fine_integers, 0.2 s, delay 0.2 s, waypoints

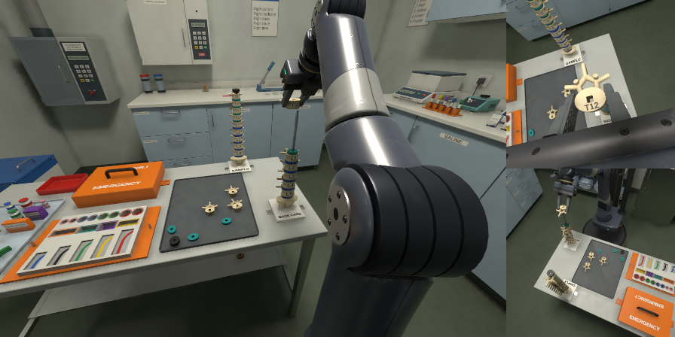R 546 -94 413, 64 0 -77, 0 -100 -1, 39. Base. Head -12 32. Camera 28 134 540, 83 -18 -53, -21 -98 0
54628,-9436,41271,-29475,81,-10675,3917,0,0,0,-2165,5590

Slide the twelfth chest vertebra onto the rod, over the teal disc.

54278,-11079,40936,-29602,98,-10674,2940,1,34,0,-2162,5592
